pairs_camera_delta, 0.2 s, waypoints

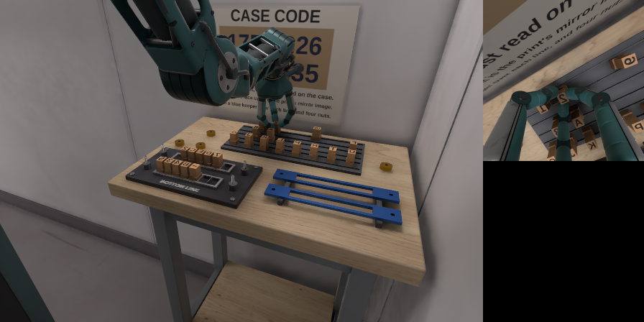R 98 -110 809, 15 74 65, 12 64 -76, 17, tips 0 -18 152, 11 7 151, -16 9 153. Base. Camera 354, -1 -87 -50

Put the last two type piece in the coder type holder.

position x=-1 y=-21 z=-13 rotation rx=+0.1 ry=-0.4 rz=-0.3 grip=-15 thumb thumb_x=+0 thumb_y=+7 thumb_z=-3 index index_x=-5 index_y=-3 index_z=-3 middle middle_x=+10 middle_y=-6 middle_z=-4 | base forward=+0 left=+0 turn_left=+0.0
